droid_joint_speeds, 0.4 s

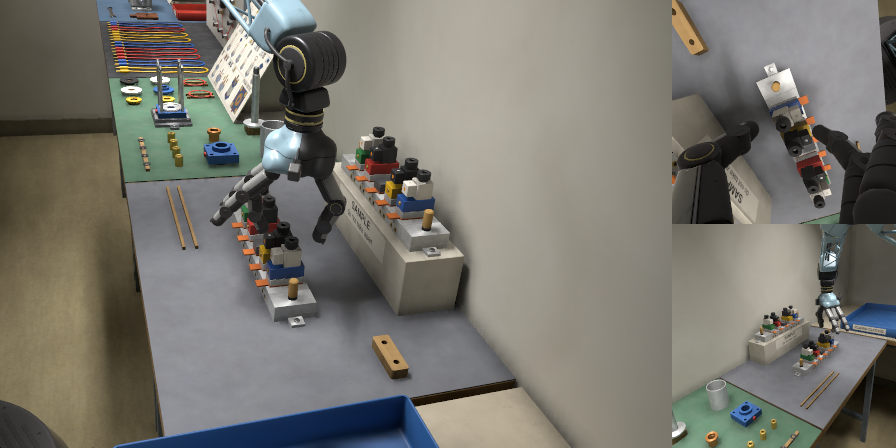R joints 3 54 -56 100 51 58 148, 567 -443 140, -3 2 -100, -67 74 3, 73, tips 0 -47 177, 30 119 162, 0 50 179, -30 119 162. Torso joints 530. Camera -73 -1199 681, 62 63 -47, 74 -66 9

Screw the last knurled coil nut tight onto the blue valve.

[-0.07, -0.15, -0.11, 0.00, -0.11, 0.09, 0.05, 0.40, 0.000, 0.000, 0.000, 0.000, 0.004, -0.003, 0.000, -0.004, 0.001, 0.000, 0.001, -0.002, 0.000]
